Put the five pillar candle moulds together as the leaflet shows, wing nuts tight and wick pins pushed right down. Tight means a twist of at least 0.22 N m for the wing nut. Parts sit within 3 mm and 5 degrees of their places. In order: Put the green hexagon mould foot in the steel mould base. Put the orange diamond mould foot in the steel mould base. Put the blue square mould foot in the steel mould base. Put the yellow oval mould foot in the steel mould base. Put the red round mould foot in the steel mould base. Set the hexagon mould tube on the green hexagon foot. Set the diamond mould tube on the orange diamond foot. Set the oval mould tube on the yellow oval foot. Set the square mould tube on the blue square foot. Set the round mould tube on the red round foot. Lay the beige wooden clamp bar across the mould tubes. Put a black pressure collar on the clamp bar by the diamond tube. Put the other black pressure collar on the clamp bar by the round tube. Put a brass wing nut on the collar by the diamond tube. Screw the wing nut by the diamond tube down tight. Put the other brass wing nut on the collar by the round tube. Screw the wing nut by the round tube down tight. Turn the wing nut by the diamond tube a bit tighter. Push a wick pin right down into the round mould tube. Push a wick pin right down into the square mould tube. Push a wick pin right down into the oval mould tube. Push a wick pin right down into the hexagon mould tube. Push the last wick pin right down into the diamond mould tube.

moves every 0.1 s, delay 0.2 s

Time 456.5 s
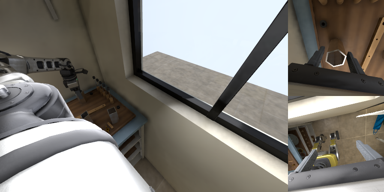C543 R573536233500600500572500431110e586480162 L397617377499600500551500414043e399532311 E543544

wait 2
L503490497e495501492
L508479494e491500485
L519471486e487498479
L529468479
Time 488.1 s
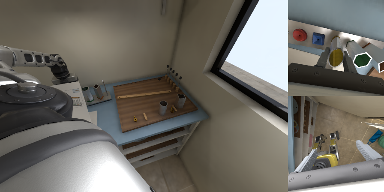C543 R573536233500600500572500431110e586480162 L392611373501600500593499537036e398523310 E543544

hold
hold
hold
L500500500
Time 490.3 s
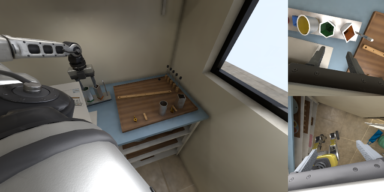C543 R573536233500600500572500431110e586480162 L426597371499600500595501531060e399519309 E543544

L555501497500503500500
L556501498500504500500
L556501498500504500500
L555501498500504500500
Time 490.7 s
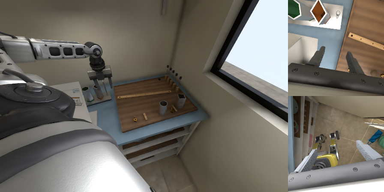C543 R573536233500600500572500431110e586480162 L451597370500600500597500526060e404525318 E543544

L555501498500504500500
L555501498500504499500
L555501498500504499500
L556501498500504500500e537518524
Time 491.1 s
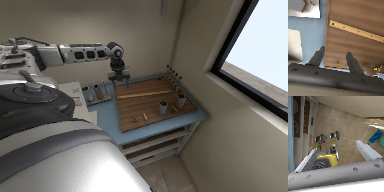C543 R573536233500600500572500431110e586480162 L475598369500600500598500520060e415535329 E543544

L556501498500504500500e542516523
L555500498500504500500
L555501497500504500500
L556501498500504500500
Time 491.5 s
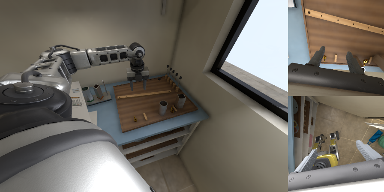C543 R573536233500600500572500431110e586480162 L499598368500600500599500514060e433543339 E543544

L555501498500504500500
L555501498500503500500
L555501498500503499500
L556501497501503499500
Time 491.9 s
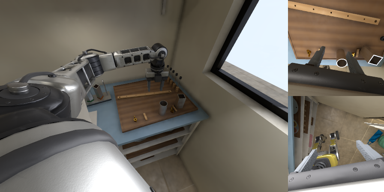C543 R573536233500600500572500431110e586480162 L524598366499600499600501509060e456547343 E543544

L555501498501503500500
L554501498500503500500
L547502498500503499500
L538503499501502499500
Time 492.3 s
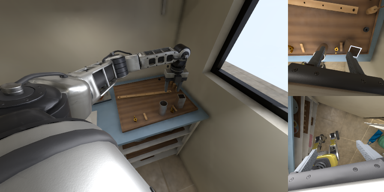C543 R573536233500600500572500431110e586480162 L548599365499600499600501504060e480547341 E543544

L523508500
L510513500
L502512501
L500505500500501500500
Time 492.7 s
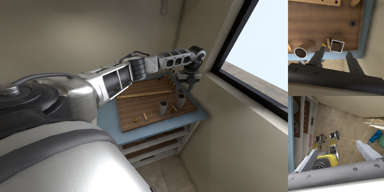C543 R573536233500600500572500431110e585480162 L559602364500600500600500502060e493547336 E543544

hold
hold
L500509501
L501519502501499499500
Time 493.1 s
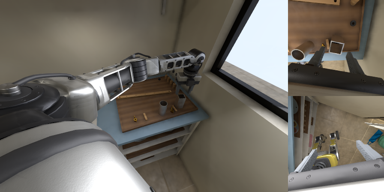C543 R573536233500600500572500431110e586480162 L559603364499600499600501502060e493547336 E543544

L500525501
L500525500
L500520500
L500514500
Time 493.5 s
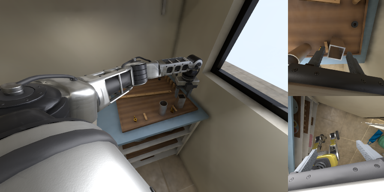C543 R573536233500600500572500431110e586480162 L559613365500600500600500502060e494551335 E543544

L500507500
hold
hold
hold
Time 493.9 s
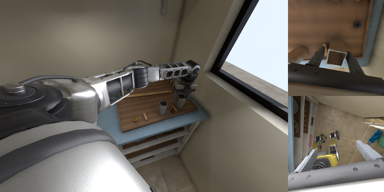C543 R573536233500600500572500431110e586480162 L559616365500600500600500502060e494553334 E543544

L500500500500500500470
hold
hold
hold
hold
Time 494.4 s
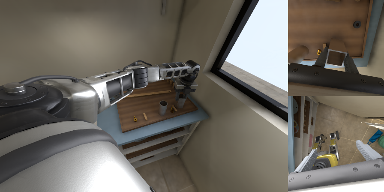C543 R573536233500600500572500431110e586480162 L559616365500600500600500502042e494553334 E543544

hold
L500488500
L499475500
L496461500500499500500
L489455500500498500500
L476458500500498500500
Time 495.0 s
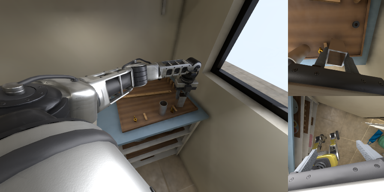C543 R573536233500600500572500431110e586480162 L559609365500600500600500502042e492549336 E543544

L462467500499498500500
L453479500499498500500
L449490500499497501500
L447496500499497501500
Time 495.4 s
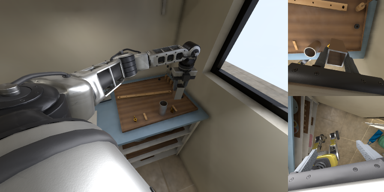C543 R573536233500600500572500431110e586480162 L546593365501600501600499506042e475545343 E543544

L446497500499497501500
L446498499
L446497500500498500500
L446497500500497500500
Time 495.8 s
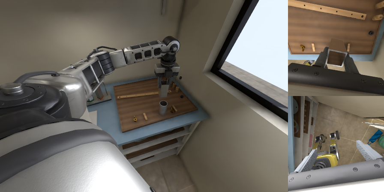C543 R573536233500600500572500431110e586480162 L523590365500600500600500510042e452544343 E543544

L446497500499497500500
L447497500499497501500
L447497500500497501500
L447497500500497500500
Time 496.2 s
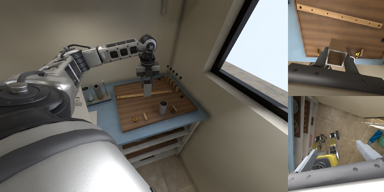C543 R573536233500600500572500431110e586480162 L500589365500600500599500514042e431540338 E543544

L447497500500497500500
L447497500500497500500
L447496500500497500500
L447496500500497501500
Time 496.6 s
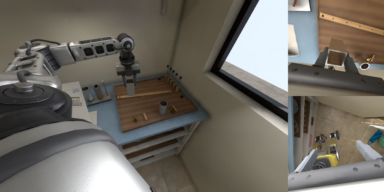C543 R573536233500600500572500431110e586480162 L477588366500600501598500518042e413532327 E543544

L447496500499497501500
L447496500500497500500
L447497500500497500500e481485470
L447496500500497501500
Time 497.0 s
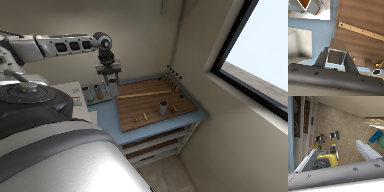C543 R573536233500600500572500431110e586480162 L453586366500600500597500523042e401522314 E543544

L447496500500497501500
L447497500500497501500
L447496500500497500500
L447496500500497500500
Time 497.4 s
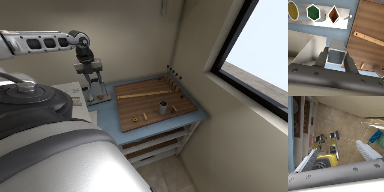C543 R573536233500600500572500431110e586480162 L430585366499600500596501527042e395517302 E543544

L447496500500497500500
L447496500500497501500e496500489
L447497500500497501500e497502492
L447500500e498504496
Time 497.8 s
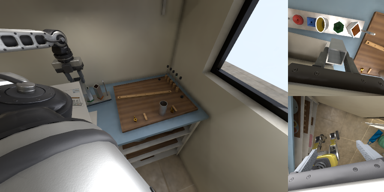C543 R573536233500600500572500431110e586480162 L406584366500600500595500532041e393515296 E543544

L448504500500498500500
L456516500500498500500
L465528500500498501500
L478537500500498501500
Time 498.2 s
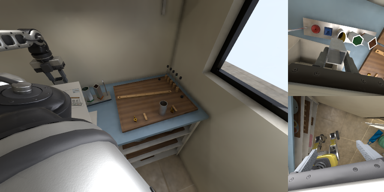C543 R573536233500600500572500431110e586480162 L384585367500600500594500535041e393518297 E543544

L489539500501498501500
L497531501
L500519500
L500509500
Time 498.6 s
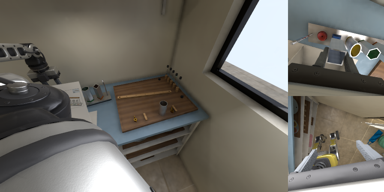C543 R573536233500600500572500431110e586480162 L375600367499600501593501537041e394523301 E543544

hold
hold
hold
hold
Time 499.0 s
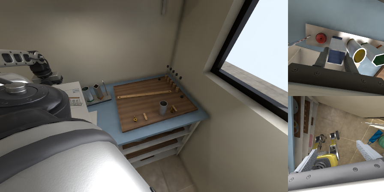C543 R573536233500600500572500431110e586480162 L375604367499600501593501537041e394523301 E543544

L501507500
L502514500
L502514500e500508503
L501510500
L500508499
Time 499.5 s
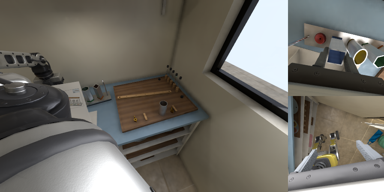C543 R573536233500600500572500431110e586480162 L376608367499600501593501537041e394525302 E543544

L500508499
L500505500
hold
hold
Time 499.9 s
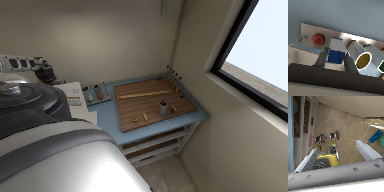C543 R573536233500600500572500431110e586480162 L376612367499600501593501537041e394526303 E543544

L500500500
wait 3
L500500500500500500510
hold
hold
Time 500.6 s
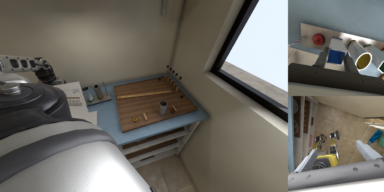C543 R573536233500600500572500431110e586480162 L376612367499600501593501537041e395526303 E543544

hold
hold
L500493500
L500482500
L503475500
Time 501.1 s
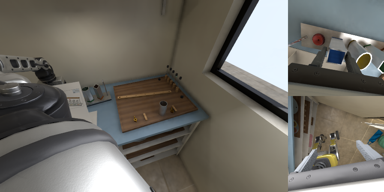C543 R573536233500600500572500431110e586480162 L376611367499600501593501537051e394526303 E543544

L508476501500501500512
L521484502499503500500
L536493504499504500500
L548498505500506499500e500498500
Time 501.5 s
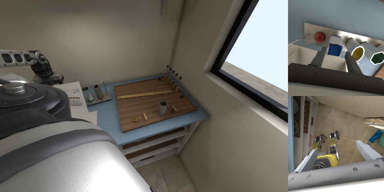C543 R573536233500600500572500431110e586480162 L378602367499600501593501536063e393522300 E543544

L554499505500508499500e501500502
L556499506500509500500
L556500506500509500500
L555500505500509499500
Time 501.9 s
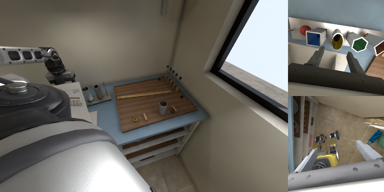C543 R573536233500600500572500431110e586480162 L400600369499600500596501527063e394521302 E543544

L555500504499510499500
L556499503499510500500
L556500501500510500500
L555500498500511500500
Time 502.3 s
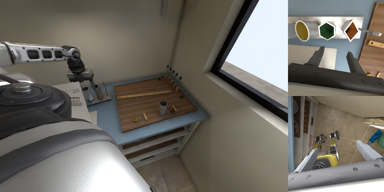C543 R573536233500600500572500431110e586480162 L424600371499600500599501512063e398523309 E543544

L555499496500511499500
L556499495500511499500
L556500493500511500500
L555500491500510500500
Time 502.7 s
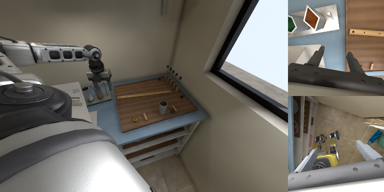C543 R573536233500600500572500431110e586480162 L448600369500600500600500496063e404527318 E543544

L554499489500510499500
L554499488500511499500
L554500487499511500500
L554500487499510500500e533512524
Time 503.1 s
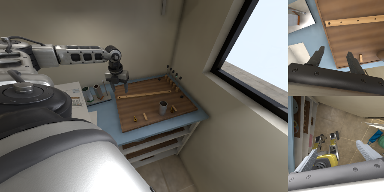C543 R573536233500600500572500431110e586480162 L473600365500600500598500480063e414533328 E543544

L554499487500510500500
L554499487500510500500
L554500486500509500500
L554500487500508499500
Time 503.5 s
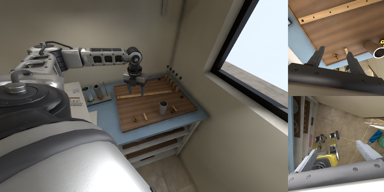C543 R573536233500600500572500431110e586480162 L496599359499600500594500465063e431539338 E543544

L554499487500508499500
L548500489500507500500
L539502491500506500500
L525507494e523503502
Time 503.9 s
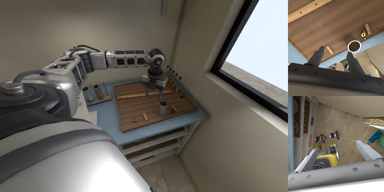C543 R573536233500600500572500431110e586480162 L520599353500600500588500453063e451544343 E543544

L512513497500502499500e512501501
L504511499e503502500
L500505500
hold
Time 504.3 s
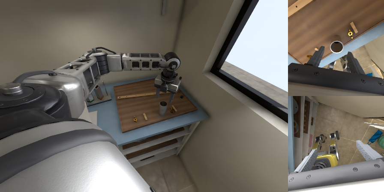C543 R573536233500600500572500431110e586480162 L529603350500600499586500449063e458545344 E543544

L500500500
hold
L500506500
L500515500
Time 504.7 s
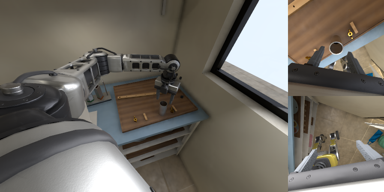C543 R573536233500600500572500431110e586480162 L529604350500600499586500449063e457545344 E543544

L501523500501500500500
L501526500
L500522499
L500516500
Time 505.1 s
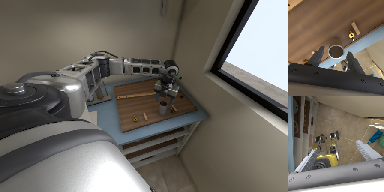C543 R573536233500600500572500431110e586480162 L529612350500600500586500449063e458548343 E543544

L500509500
L500504500
hold
hold
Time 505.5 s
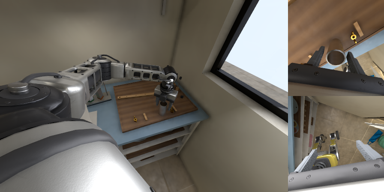C543 R573536233500600500572500431110e586480162 L529617350500600500586500449063e459550343 E543544

L500500500500500500470
hold
hold
hold
hold
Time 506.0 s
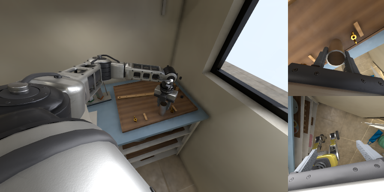C543 R573536233500600500572500431110e586480162 L529617350500600500586500449045e459550343 E543544

hold
L497491501
L491484502
L478484505
L464488508500501500500
L454488511500502500500
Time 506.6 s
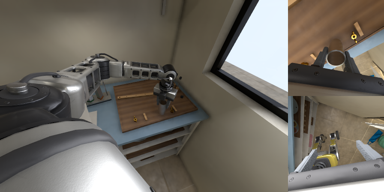C543 R573536233500600500572500431110e586480162 L527613351500600500586500449045e453548343 E543544

L450489512
L449489512499502501500
L450489512
L450488512500502500500
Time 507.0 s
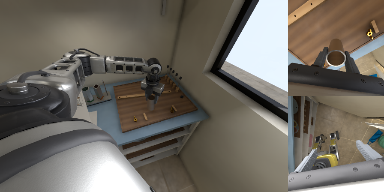C543 R573536233500600500572500431110e586480162 L506608356500600501585500447045e434542339 E543544

L450488512500502500500
L449489512500502500500
L449489512500502501500
L449489512500502501500
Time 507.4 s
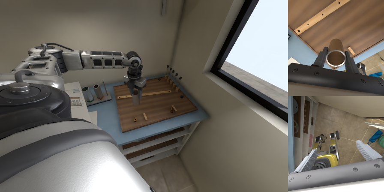C543 R573536233500600500572500431110e586480162 L484603362500600500583500445045e418535331 E543544

L450489511500502500500
L450488510500502500500
L449488509500502501500
L448488506500502501500e481490476
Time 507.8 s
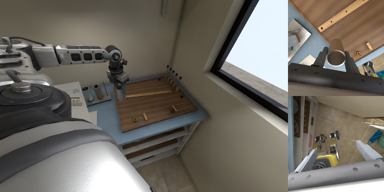C543 R573536233500600500572500431110e586480162 L462598367500600500581500442045e406529320 E543544

L448488504500502500500
L448488502500503500500
L448488500
L449488497500502500500
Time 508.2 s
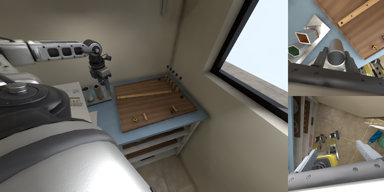C543 R573537233500600500572500431110e586480162 L439593370500600500579500439045e398524310 E543544

L449488495500503500500
L448488494e491497479
L448488493500502501500
L449488492500502501500
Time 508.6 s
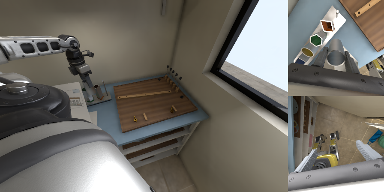C543 R573537233500600500572500431110e586480162 L417588368500600500577500436045e393521300 E543544

L449487492500502501500
L449487492500502500500
L449488492500502500500
L449489492500502500500e498503496
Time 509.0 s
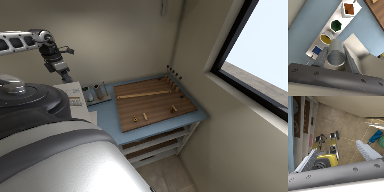C543 R573536233500600500572500431110e586480162 L394582365500600500575501434045e391519293 E543544

L449491492500502501500
L452500492500502501500
L457511493500502501500
L469527496500502501500
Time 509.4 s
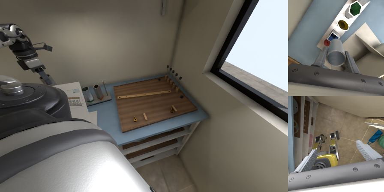C543 R573536233500600500572500431110e586480162 L372579362500600500573500432045e391520293 E543544

L482541498500502501500
L492545500
L498542500500501500500e501519507
L500531500
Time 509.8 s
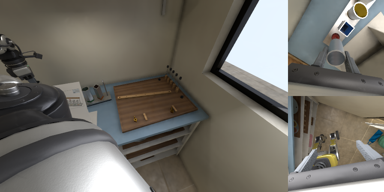C543 R573536233500600500572500431110e586480162 L360592360499600500571501430045e392526297 E543544

L501520501
L500509500
hold
hold
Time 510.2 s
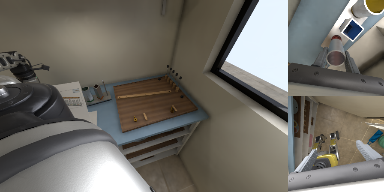C543 R573536233500600500572500431110e586480162 L360604360500600500571500429045e392531298 E543544

hold
L502507500
L503513501
L502513501
